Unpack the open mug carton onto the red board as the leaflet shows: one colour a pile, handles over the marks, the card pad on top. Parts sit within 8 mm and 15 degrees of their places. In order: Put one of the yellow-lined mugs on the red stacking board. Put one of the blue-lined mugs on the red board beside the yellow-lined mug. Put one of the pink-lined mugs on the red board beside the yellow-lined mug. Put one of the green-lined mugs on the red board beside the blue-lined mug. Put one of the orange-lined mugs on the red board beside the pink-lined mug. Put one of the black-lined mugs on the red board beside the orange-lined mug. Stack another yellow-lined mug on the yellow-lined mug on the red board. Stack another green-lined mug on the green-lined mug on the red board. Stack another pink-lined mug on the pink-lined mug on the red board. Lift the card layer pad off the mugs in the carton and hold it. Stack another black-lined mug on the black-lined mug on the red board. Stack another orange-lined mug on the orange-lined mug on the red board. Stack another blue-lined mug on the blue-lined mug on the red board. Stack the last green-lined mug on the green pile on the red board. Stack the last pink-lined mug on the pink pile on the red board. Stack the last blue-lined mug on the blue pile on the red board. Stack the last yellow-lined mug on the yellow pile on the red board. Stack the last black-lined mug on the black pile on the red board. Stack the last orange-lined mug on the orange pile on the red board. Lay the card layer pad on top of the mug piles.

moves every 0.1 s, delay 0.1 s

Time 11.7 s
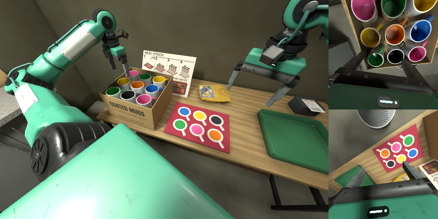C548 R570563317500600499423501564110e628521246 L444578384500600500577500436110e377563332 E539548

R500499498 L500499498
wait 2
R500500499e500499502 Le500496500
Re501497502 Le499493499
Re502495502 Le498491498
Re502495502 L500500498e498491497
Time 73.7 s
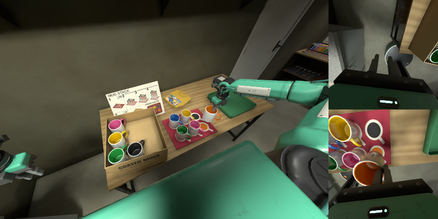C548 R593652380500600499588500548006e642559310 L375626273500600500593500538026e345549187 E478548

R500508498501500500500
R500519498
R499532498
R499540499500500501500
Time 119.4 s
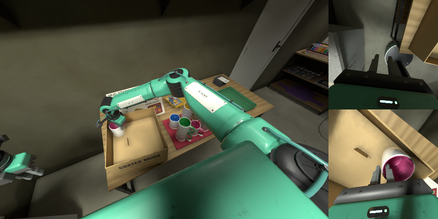C548 R432658346500600501409500541006e519569347 L376626273500600500593500538026e346550187 E478548

hold
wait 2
R501490499500500501500
R501479499
R501464500500500501500e502479503
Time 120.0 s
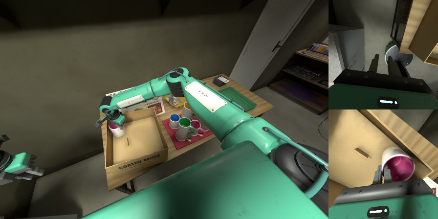C548 R432656345500600500409500541006e519569347 L376626273500600500593500538026e346550187 E478548

R502454499e503472503
R502448499 Le500498504
R503448499
R508455500500505500500
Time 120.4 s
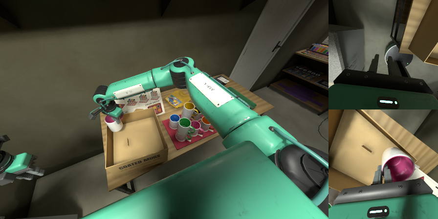C548 R432638345500600500409500541006e521558349 L376626273500600500593500538026e346549187 E478548

R515462501500510501500
R530474502500514501500e528481508
R543482503500517500500e537482509
R551489504500519500500
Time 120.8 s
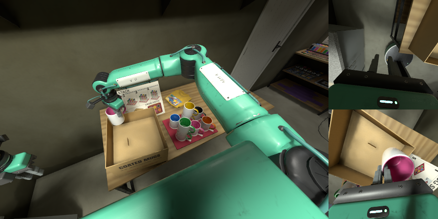C548 R441624346499600500416499555006e530549351 L376626273500600500593500538026e346550187 E478548

R552495504500520500500
R552497504500520500500
R552499504500519500500
R552499504500519500500
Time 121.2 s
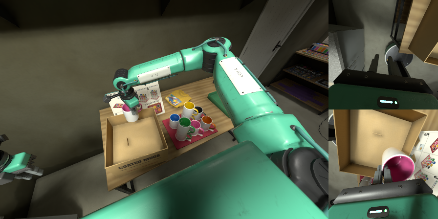C548 R462622348500600500436500576006e549544354 L376625273500600500593500538026e346550186 E478548

R553499504500519500500e547494498
R553499504500519500500
R553498504500519500500
R553499504500520500500
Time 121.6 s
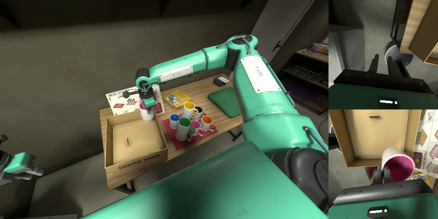C548 R483622350500600500459500591006e570542354 L375625273500600500593500538026e346550186 E478548

R552499504500520500500
R552499504500519500500e550499485
R552498504501519500500
R552498504501519500500
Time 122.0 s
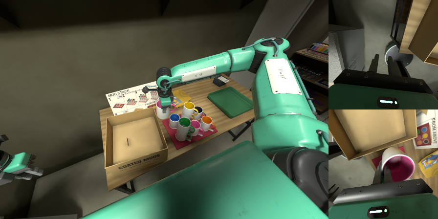C548 R505622352500600500487500599006e592542349 L375625273500600500593500538026e346550186 E478548

R552500503500519500500
R552501504500519500500
R552502504500519500500e543508472
R552504504500519500500e540508470
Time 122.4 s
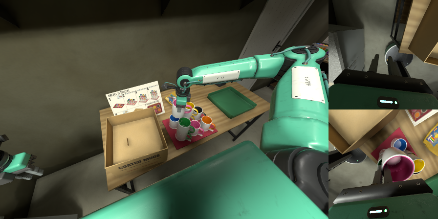C548 R526623353500600500516500599006e613545338 L375625273500600500593500538026e345550186 E478548

R551505504501519500500e538509468
R549507503501518499500
R544506503501517499500
R535506502500514499500
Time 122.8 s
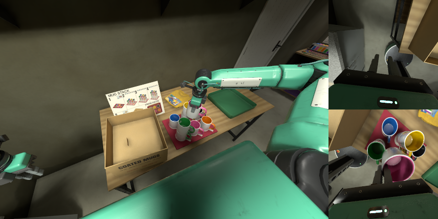C548 R547626355500600500542500591006e630550325 L375625273500600500593500538026e345549187 E478548

R524504501500509500500
R512501500500504500500
hold
hold
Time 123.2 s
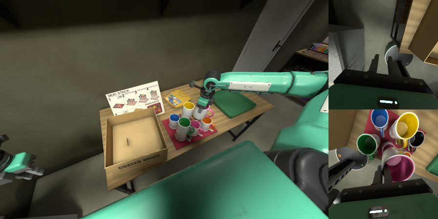C548 R556628356500600500552500585006e637553316 L375625273500600500593500538026e345549187 E478548

hold
R500498499
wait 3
R499498499501501499500
hold
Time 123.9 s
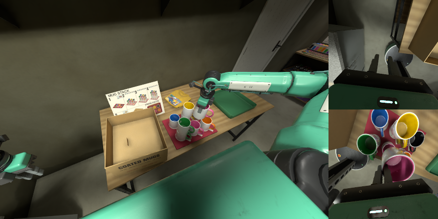C548 R556628356500600500552500585006e638553316 L375625273500600500593500538026e345549187 E478548

R500498499501500500500
hold
R501504498
R501514497500500500500
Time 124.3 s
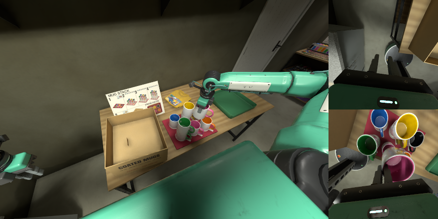C548 R555628356500600501553499585006e638553317 L375626273500600500593500538026e345549187 E478548

R501526497
R500537498500500500500
R500542498e489505513
R500541499e490504513
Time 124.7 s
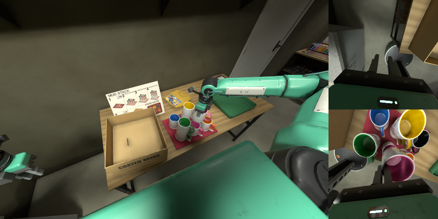C548 R555639356500600500553500585006e636555319 L375625273500600500593500538026e345549187 E478548

R500533499e491506511
R501524498e492506509
R501515499
R501510499
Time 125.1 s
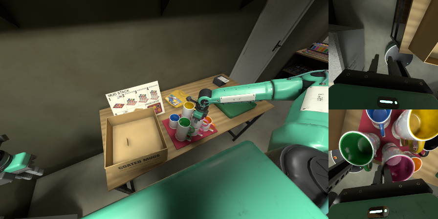C548 R555654355500600500553500585006e632557323 L375625273500600500593500538026e345549187 E478548

R500507499500499500511
hold
hold
hold
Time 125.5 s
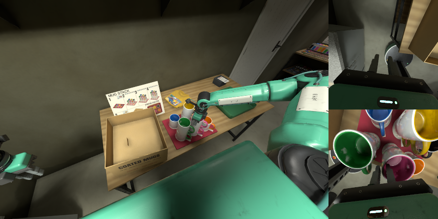C548 R555658355500600500552500586017e631559324 L375626273500600500593500538026e345549187 E478548

hold
hold
R501490499
R501481499
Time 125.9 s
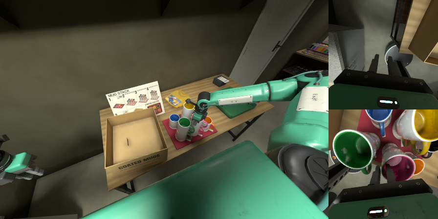C548 R555658355500600500552500586017e631559324 L375626273500600500593500538026e345549187 E478548

R501473499
R500469499
R500472499
R500480499
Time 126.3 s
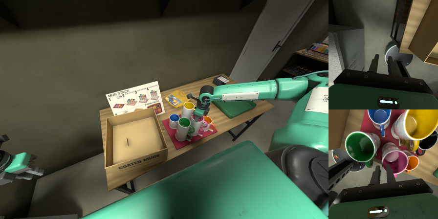C548 R556648355500600500552500585017e634557321 L375626273500600500593500538026e345549187 E478548

R501489499
hold
hold
hold
hold
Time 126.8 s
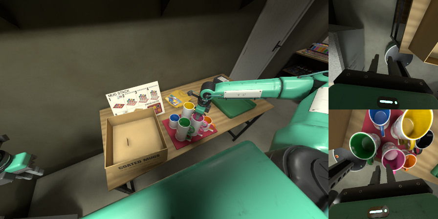C548 R556642355500600500552500586017e636556319 L375626273500600500593500538026e345549187 E478548

L500499499500499500500
L499499498
L498499498501498500500
L497500497501498499500
L497500497501497499500
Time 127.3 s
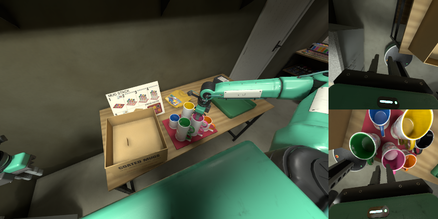C548 R556642355500600500552500586017e636556319 L375626273500600500592500540026e345550186 E478548

L496500497501496499500
L496500497502496499500e502502493
L495501497502495499500e502502493
L495501497502495498500e502504492
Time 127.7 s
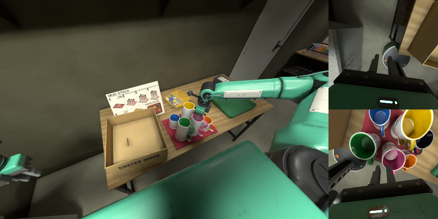C548 R556642356500600500552500586017e636556319 L373626272502600503589497545026e346552183 E478548

L496502496502494497500e503508491
L496502497502494497500e502508491
L497503498503494497500e502511493
L498504499503494497500
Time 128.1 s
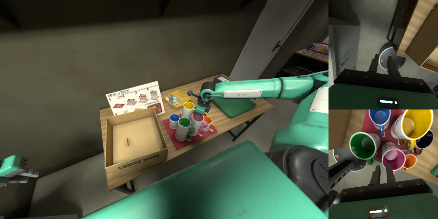C548 R556642356500600500552500586017e636556319 L370627271506600506585492552026e347556178 E478548

L500505500503494496500
L502506502503494495500
L503506503504494495500
L505507505504494494500
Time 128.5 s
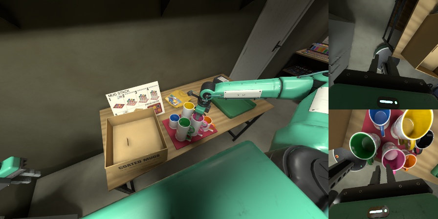C548 R556642356500600500552500586017e636556320 L371630272511599511579484559026e348561175 E478548

Re499500502 L508507508504495494500e504535497
L510507511504495493500e504543499
L516507517505496492500e504549504
L521509522506497491500e503543511
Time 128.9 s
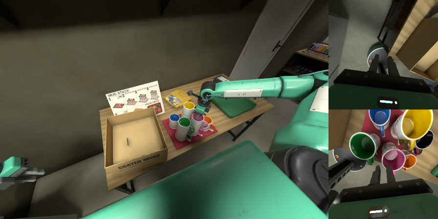C548 R556642356500600500552500586017e635555319 L371632274517597516574477563026e349567173 E478548

L524509525506498491500e502538515
L523506524505499492500e501530517
L523503523504500492500e501526519
L526501525504500492500e501526523
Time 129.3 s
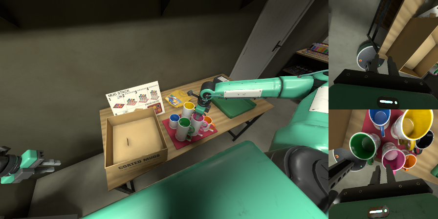C548 R556642356500600500552500586017e635555320 L381636284529593524567462563026e350582178 E478548

L528500527504501493500e500523526
L529500527504503494500e500521529
L531499527503504494500e501520533
L534500527500504495500e501520538
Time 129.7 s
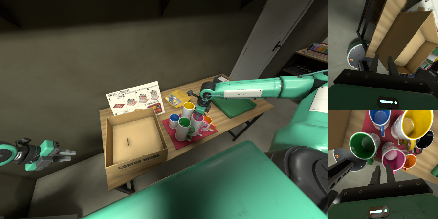C548 R556642356500600500552500586017e635555320 L393636296539588528565452559026e350592189 E478548

L537500526499505496500e502517544
L538499525498506497500e503514546
L538497524497507498500e504510549
L538495522497507500500e504505550
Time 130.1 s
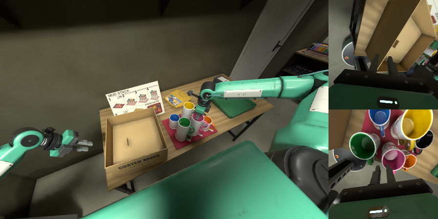C548 R556642355500600500552500586017e635555319 L408637308546586522567450556026e351599206 E478548

L537494520497508501500e505500551
L535494519497508503500e506495551
L533493517497508504500e507491550
L530492515498508506500e507487547
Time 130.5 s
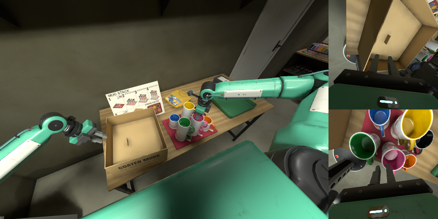C548 R556642355500600500552500586017e635555319 L422635316546588514573454551026e353599227 E478548

L526492513498508507500e508483545
L523492512498507508500e509480543
L520493511498506509500e510479541
L517493509499506509500e510477537
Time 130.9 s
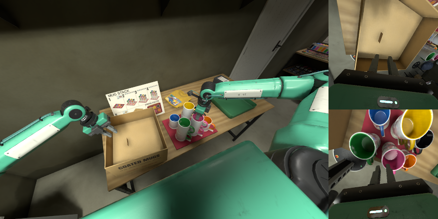C548 R556642355500600500552500586017e635555319 L434632323536593505583465543026e356593246 E478548

L514493508499505509500e511477534
L510493507499505510500e511476531
R499499498 L508494506499504510500e511476528
L506493506500503509500e511475525
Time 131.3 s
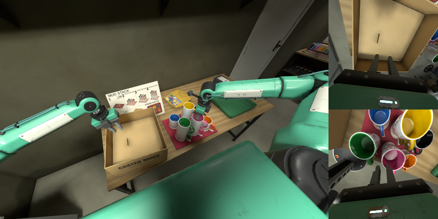C548 R556642355500600500552500586017e635555319 L440629327523597500591479537026e360583260 E478548

L504494505500503509500e511478522
L502494504500503509500e510479519
L501495503500502508500e509481516
L500495503501501507500e508483513
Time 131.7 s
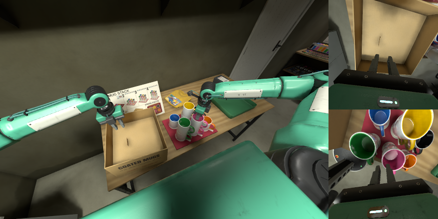C548 R555642355500600500552500586017e635555319 L442628329511599499594490533026e364573270 E478548

L499496502501501506500e508486511
Re498502501 L499496502500501505500e507489509
L499497501500501503500e504491506
L499498500500501502500
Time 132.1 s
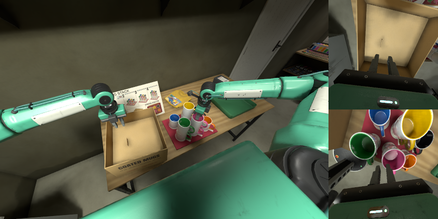C548 R555642355500600500552500586017e635555319 L442626331501600500595499532026e367566274 E478548

hold
hold
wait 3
L498499498
hold
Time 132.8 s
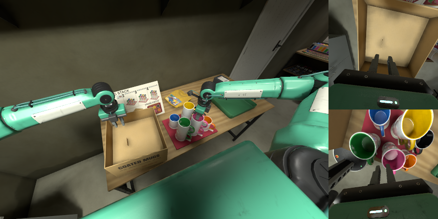C548 R555642355500600500552500586017e635556319 L441625331500600500595500531026e368564275 E478548

hold
hold
L497510499501500500500
L495522499
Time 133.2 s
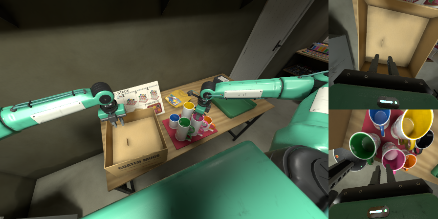C548 R555642355500600500552500586017e635556319 L441625331500600500595500531026e367564275 E478548

L495534499
L497542499
L499549498e505522501
L499552498
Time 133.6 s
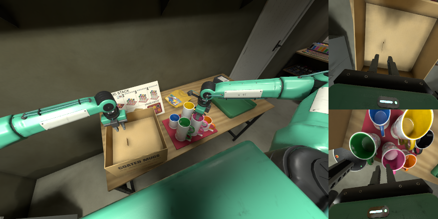C548 R555642355500600500552500586017e636556319 L440639331500600500595500531026e367572274 E478548

L500553498
L500551498
L499544498501501500500
L499535499
